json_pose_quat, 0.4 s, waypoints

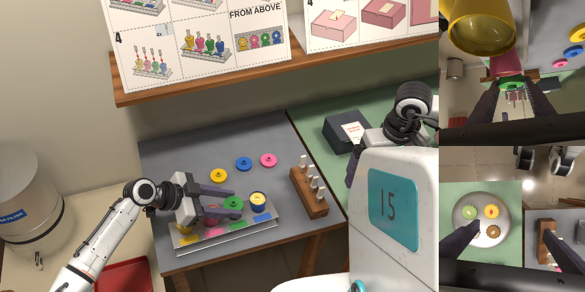R 422 -177 170, 0 0 -100, 0 100 0, 128. L 434 182 103, 15 -81 -57, 98 18 0, 51. Base. Camera -87 225 932, 66 -2 -75, -9 -99 -5
{"right": {"position": [0.422, -0.177, 0.170], "rotation": [0.000, 0.000, 1.000, 0.000], "gripper": 0.128}, "left": {"position": [0.434, 0.182, 0.103], "rotation": [0.358, 0.568, 0.678, -0.298], "gripper": 0.051}, "base": [0.000, 0.000, 0.000]}

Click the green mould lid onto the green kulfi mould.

{"left": {"position": [0.433, 0.182, 0.100], "gripper": 0.067}}
